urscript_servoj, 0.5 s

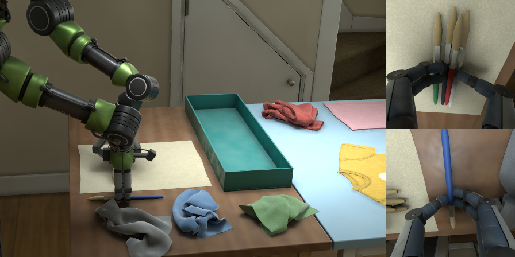R joints 9 -20 88 41 -78 69, 288 -183 16, 0 0 -100, -2 -100 0, 8, tips 0 -12 144, 12 13 146, -12 13 146. L joints -38 2 67 24 -102 36, 290 0 16, 0 0 -100, -100 1 0, 21, tips 0 20 129, 12 -19 131, -12 -19 130. Torso joints 787. Base. Camera 193 -1543 788, 18 90 -39, 98 -18 4
servoj([0.1596, -0.3512, 1.5311, 0.7130, -1.3593, 1.2100]) # right
rq_move(239) # right
set_thumb([0.000, -0.012, 0.144]) # right
set_index([0.012, 0.013, 0.146]) # right
set_middle([-0.012, 0.013, 0.146]) # right
servoj([-0.6685, 0.0315, 1.1779, 0.4165, -1.7746, 0.6276]) # left
rq_move(212) # left
set_thumb([0.000, 0.020, 0.129]) # left
set_index([0.012, -0.019, 0.131]) # left
set_middle([-0.012, -0.019, 0.130]) # left
set_torso([0.787])
set_base([0.000, 0.000, 0.0000])

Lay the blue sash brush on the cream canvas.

servoj([0.1592, -0.3600, 1.5571, 0.7121, -1.3728, 1.2219]) # right
rq_move(255) # right
set_thumb([0.000, -0.010, 0.143]) # right
set_index([0.012, 0.010, 0.145]) # right
set_middle([-0.012, 0.010, 0.145]) # right
servoj([-0.6124, -0.0406, 1.3214, 0.4296, -1.8280, 0.6650]) # left
rq_move(204) # left
set_thumb([0.000, 0.022, 0.129]) # left
set_index([0.012, -0.021, 0.131]) # left
set_middle([-0.012, -0.021, 0.130]) # left
set_base([0.000, 0.000, -0.0001])
